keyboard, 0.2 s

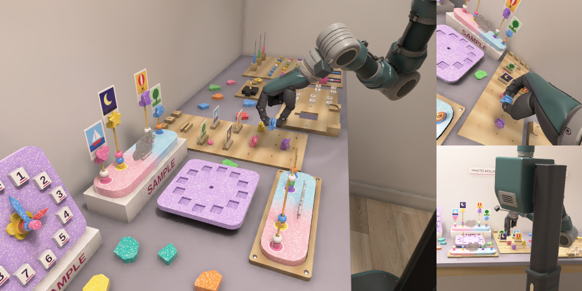R 142 330 667, -5 100 1, -93 -5 35, 12, tips 15 34 124, 23 61 125, 7 61 125, -10 42 56, -22 41 51. Base. Camera 1255, 0 52 86, 100 -1 0

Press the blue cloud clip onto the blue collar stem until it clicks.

> d13 r7 s45 x12
